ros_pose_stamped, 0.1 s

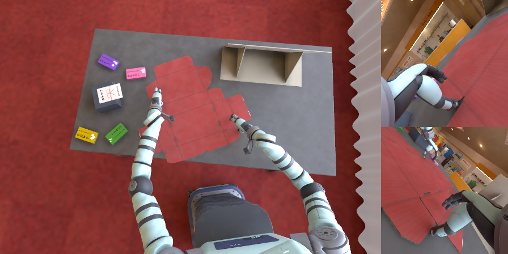R 542 -108 802, 26 14 -96, 84 46 29, 54, tips 11 5 105, 18 72 105, 4 72 105. L 732 243 804, 36 -3 -93, -93 6 -36, 52, tips 11 -8 104, 18 -72 105, 3 -72 105. Base. Camera 328 126 1886, 21 -1 -98, -14 -99 -2
right_pose: {position: {x: 0.5416, y: -0.1082, z: 0.8022}, orientation: {x: 0.502, y: 0.852, z: 0.125, w: 0.076}}
right_gripper: {position: 0.0539}
right_thumb: {thumb_x: 0.0113, thumb_y: 0.0055, thumb_z: 0.1045}
right_index: {index_x: 0.0177, index_y: 0.0717, index_z: 0.1054}
right_middle: {middle_x: 0.0035, middle_y: 0.0724, middle_z: 0.1053}
left_pose: {position: {x: 0.7325, y: 0.2435, z: 0.8036}, orientation: {x: -0.671, y: 0.718, z: -0.134, w: 0.124}}
left_gripper: {position: 0.0517}
left_thumb: {thumb_x: 0.0112, thumb_y: -0.0075, thumb_z: 0.1041}
left_index: {index_x: 0.0177, index_y: -0.0719, index_z: 0.1053}
left_middle: {middle_x: 0.0034, middle_y: -0.0719, middle_z: 0.1053}
base: {forward: 0.0000, left: 0.0000, turn_left: 0.000}

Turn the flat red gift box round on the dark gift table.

right_pose: {position: {x: 0.5418, y: -0.1061, z: 0.7996}, orientation: {x: 0.502, y: 0.852, z: 0.127, w: 0.075}}
right_gripper: {position: 0.0555}
right_thumb: {thumb_x: 0.0154, thumb_y: 0.0035, thumb_z: 0.1046}
right_index: {index_x: 0.0177, index_y: 0.0719, index_z: 0.1054}
right_middle: {middle_x: 0.0035, middle_y: 0.0722, middle_z: 0.1053}
left_pose: {position: {x: 0.7366, y: 0.2429, z: 0.8007}, orientation: {x: -0.672, y: 0.717, z: -0.136, w: 0.127}}
left_gripper: {position: 0.0506}
left_thumb: {thumb_x: 0.0141, thumb_y: -0.0083, thumb_z: 0.1052}
left_index: {index_x: 0.0176, index_y: -0.0717, index_z: 0.1053}
left_middle: {middle_x: 0.0034, middle_y: -0.0715, middle_z: 0.1053}
base: {forward: -0.0001, left: 0.0001, turn_left: 0.000}
